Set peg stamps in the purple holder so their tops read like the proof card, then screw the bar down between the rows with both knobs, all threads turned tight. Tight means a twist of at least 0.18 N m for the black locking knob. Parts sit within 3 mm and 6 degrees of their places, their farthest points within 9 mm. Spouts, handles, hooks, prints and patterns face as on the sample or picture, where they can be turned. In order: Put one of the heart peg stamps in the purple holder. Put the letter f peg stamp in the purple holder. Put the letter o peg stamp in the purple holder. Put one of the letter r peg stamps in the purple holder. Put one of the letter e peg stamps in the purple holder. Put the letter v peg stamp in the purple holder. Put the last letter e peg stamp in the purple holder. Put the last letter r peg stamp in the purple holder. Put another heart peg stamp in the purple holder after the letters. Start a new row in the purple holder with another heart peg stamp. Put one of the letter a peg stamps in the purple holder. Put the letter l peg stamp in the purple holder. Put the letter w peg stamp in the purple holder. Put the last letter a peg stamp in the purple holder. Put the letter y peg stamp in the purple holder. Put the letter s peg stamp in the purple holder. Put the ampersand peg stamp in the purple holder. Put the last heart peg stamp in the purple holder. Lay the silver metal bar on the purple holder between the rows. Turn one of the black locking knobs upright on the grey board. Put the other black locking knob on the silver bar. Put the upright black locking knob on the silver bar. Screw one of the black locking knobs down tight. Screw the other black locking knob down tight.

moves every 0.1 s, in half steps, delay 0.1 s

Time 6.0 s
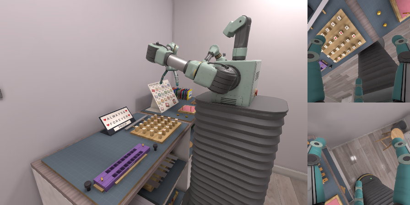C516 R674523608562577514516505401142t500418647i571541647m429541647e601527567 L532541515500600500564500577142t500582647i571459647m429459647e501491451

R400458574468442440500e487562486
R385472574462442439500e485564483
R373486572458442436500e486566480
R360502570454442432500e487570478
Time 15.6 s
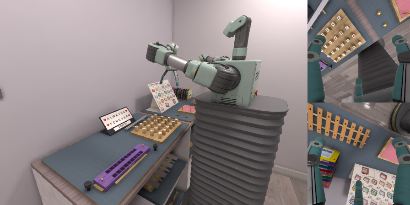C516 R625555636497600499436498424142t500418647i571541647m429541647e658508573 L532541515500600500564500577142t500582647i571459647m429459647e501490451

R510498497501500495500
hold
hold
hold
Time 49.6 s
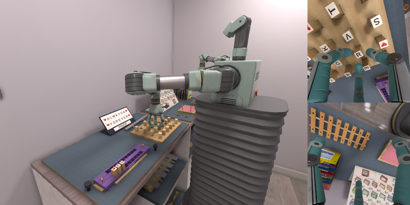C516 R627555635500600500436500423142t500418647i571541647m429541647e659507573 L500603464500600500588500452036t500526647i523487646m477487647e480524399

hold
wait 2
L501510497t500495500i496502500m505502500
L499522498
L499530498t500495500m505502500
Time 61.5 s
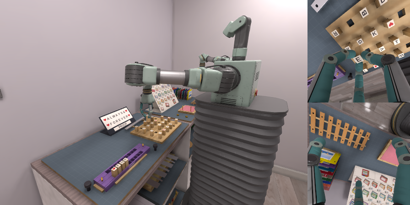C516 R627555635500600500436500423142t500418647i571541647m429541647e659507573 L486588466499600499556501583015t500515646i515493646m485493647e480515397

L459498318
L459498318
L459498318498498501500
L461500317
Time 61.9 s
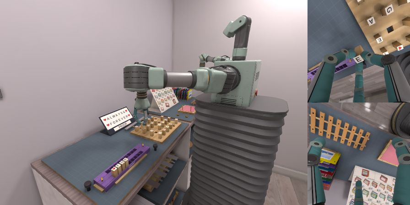C516 R627554635500600500436500423142t500418647i571541647m429541647e659507573 L480588439499600499554501584015t500515646i515493646m485493647e485516371

L459498318497498502500
L461500317
L461512326
L465536337498498501500
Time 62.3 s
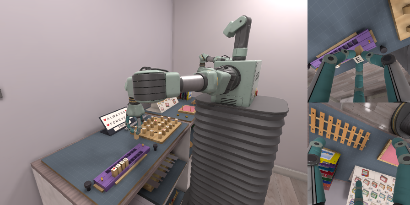C516 R627554635500600500436500423142t500418647i571541647m429541647e659507573 L473588412499600498554502584015t500515646i515493646m485493647e497519347

L473560370
L482576413
L492568454
L499546482
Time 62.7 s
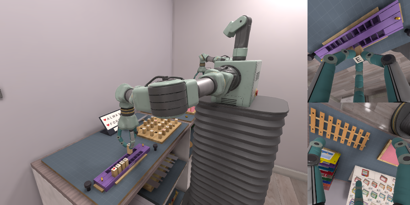C516 R627554635500600500436500423142t500418647i571541647m429541647e658507573 L468595391499600498553503585015t500515646i515493646m485493647e508524335

L501522495
hold
hold
hold
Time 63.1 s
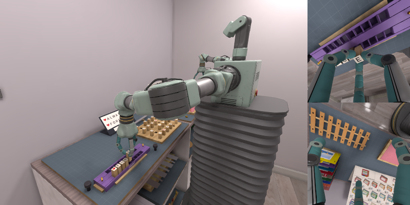C516 R626554635500600500436500423142t500418647i571541647m429541647e658507573 L468601389499600497553503585015t500515646i515493646m485493647e509525335

hold
L501500497498500501500
L501502497495500503500
L501508497
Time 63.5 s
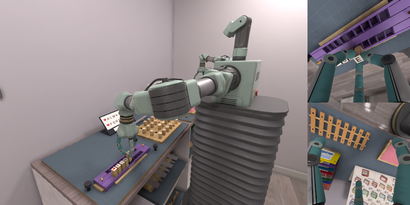C516 R627554635500600500436500423142t500418647i571541647m429541647e658507573 L468601389498600497553504585015t500515646i515493646m485493647e509525335

L502514499
L502520499i491502496m509504496
L502526499
L502526499
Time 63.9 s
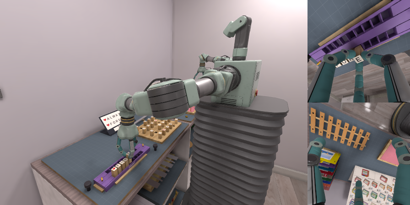C516 R627554635500600500436500423142t500418647i571541647m429541647e658507573 L468604389497600495553506585015t500515646i515492646m485493647e508525335

L502522499
L502514499
hold
hold
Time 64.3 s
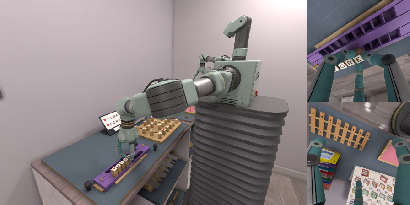C516 R627554635500600500436500423142t500418647i571541647m429541647e658507573 L468607389497600495553506585015t500515646i514492646m485493647e507525336

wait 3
L501498497t500498499i495502498m505502498
L501496497t500501500i499500500m501500500
Lt500502500i501499500m499499500
L502490499t500503500i502498500m498499500
L502470499t500504500i503498500m497498500
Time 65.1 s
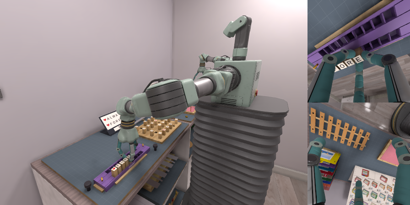C516 R627554635500600500436500423142t500418647i571541647m429541647e658507573 L468607388497600495553506585018t500516646i516492647m484492647e507525336

L505448509500496500500t500508500i507496499m493495499
L520438542500478500500t500508501i506496500
L538442585503456501500m496496500
L555460623504434502500
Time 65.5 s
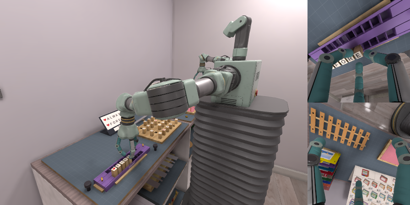C516 R627554635500600500436500423142t500418647i571541647m429541647e658507573 L468602390497600495551506586031t500523646i521488646m479489646e508525336

Re494502501 L566476645504422502500e426474587
L572490655505414501500t500501500
L574494658505412501500
L576496659505410501500
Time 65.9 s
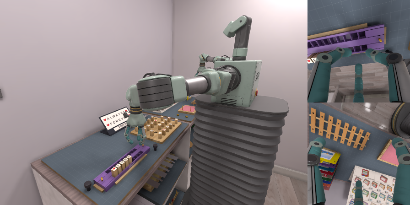C516 R627554635500600500436500423142t500418647i571541647m429541647e658507573 L477597409498600496518505598036t500526647i523487647m477487647e498522346

L576498659505410501500
L577498661505410501500
L576498662504410500500e440514667
L576498662506410499500e452516672
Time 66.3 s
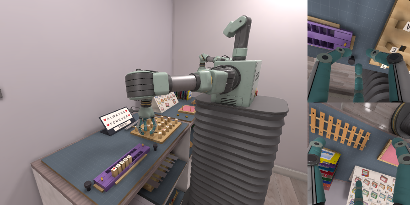C516 R627554635500600500436500423142t500418647i571541647m429541647e659507573 L488597433498600497472503596036t500526647i523487647m477487647e487521367

L575498660506410499500e466524672
L575500657506410499500
L571506651504414500500
L558524619504432500500
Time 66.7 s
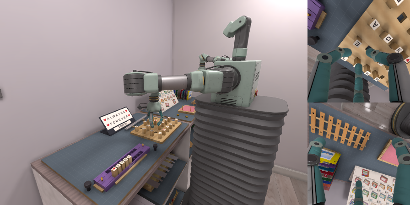C516 R627555635500600500436500423142t500418647i571541647m429541647e659507573 L499597458499600498433501574036t500526647i523487647m477487647e480524392

L540542581503452501500
L521540541
L509526516502488499500
hold
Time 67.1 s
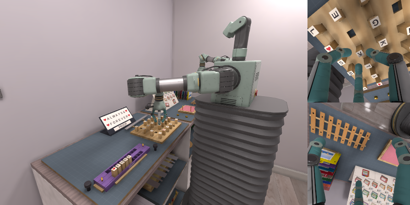C516 R627555636500600500436500423142t500418647i571541647m429541647e659507573 L506602474500600499414500550036t500526647i523487647m477487647e480530409

hold
hold
L501498497
hold
hold
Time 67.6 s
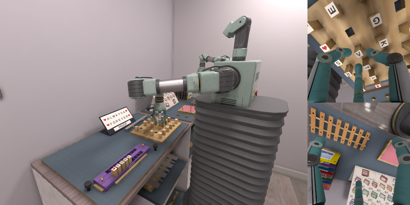C516 R627555635500600500436500423142t500418647i571541647m429541647e659507573 L507603475500600500413500549036t500526647i523487647m477487647e481532410

L500498496
L499498494
hold
hold
L501498497
